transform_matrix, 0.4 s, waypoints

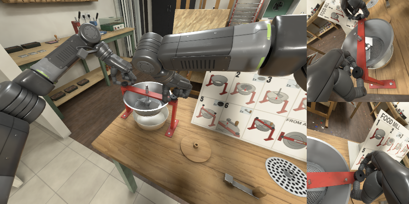R 520 -3 988, 0 0 -100, 65 -76 0, 15, tips 16 26 107, 17 67 108, 7 45 63, -9 41 57, -22 41 52. L 597 216 989, 0 0 -100, -7 100 0, 15, tips 18 -26 107, 18 -67 108, 7 -44 65, -9 -41 57, -22 -39 52. Base. Camera 163 15 1279, 75 13 -65, 15 -99 -2
right matrix: 0.761 0.649 -0.001 0.520 0.649 -0.761 0.000 -0.003 -0.001 -0.001 -1.000 0.988; gripper: 0.015; thumb: 0.016 0.026 0.107; index: 0.017 0.067 0.108; middle: 0.007 0.045 0.063; ring: -0.009 0.041 0.057; little: -0.022 0.041 0.052
left matrix: -0.997 -0.075 -0.001 0.597 -0.075 0.997 0.003 0.216 0.001 0.003 -1.000 0.989; gripper: 0.015; thumb: 0.018 -0.026 0.107; index: 0.018 -0.067 0.108; middle: 0.007 -0.044 0.065; ring: -0.009 -0.041 0.057; little: -0.022 -0.039 0.052
base: 0.000 0.000 0.000

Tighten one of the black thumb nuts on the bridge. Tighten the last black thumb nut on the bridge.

right matrix: 0.070 0.998 -0.004 0.521 0.998 -0.070 0.002 -0.003 0.002 -0.004 -1.000 0.989; gripper: 0.021; thumb: 0.016 0.021 0.107; index: 0.016 0.071 0.108; middle: 0.007 0.043 0.072; ring: -0.009 0.040 0.064; little: -0.021 0.039 0.057
left matrix: -0.644 -0.765 0.001 0.595 -0.765 0.644 0.001 0.218 -0.001 0.000 -1.000 0.988; gripper: 0.021; thumb: 0.017 -0.022 0.107; index: 0.017 -0.072 0.108; middle: 0.007 -0.044 0.072; ring: -0.010 -0.041 0.063; little: -0.021 -0.039 0.057
